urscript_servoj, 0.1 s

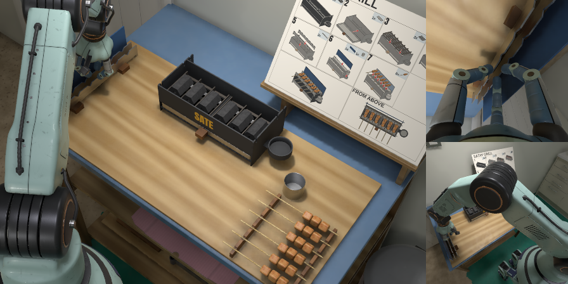R joints -33 48 83 6 37 -59, 470 363 77, 1 17 -99, 5 98 17, 18, tips 0 -17 146, 15 9 147, -14 8 147. Torso joints 281. Base. Camera -260 -525 1242, 49 34 -80, 58 -82 0
servoj([-0.5766, 0.8418, 1.4472, 0.1080, 0.6512, -1.0335])
rq_move(223)
set_thumb([0.000, -0.017, 0.146])
set_index([0.015, 0.009, 0.147])
set_middle([-0.014, 0.008, 0.147])
set_torso([0.281])
set_base([0.000, 0.000, 0.0000])

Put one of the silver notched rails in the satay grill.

servoj([-0.5756, 0.8502, 1.4483, 0.1129, 0.6347, -1.0487])
set_index([0.015, 0.008, 0.147])
set_middle([-0.014, 0.009, 0.147])
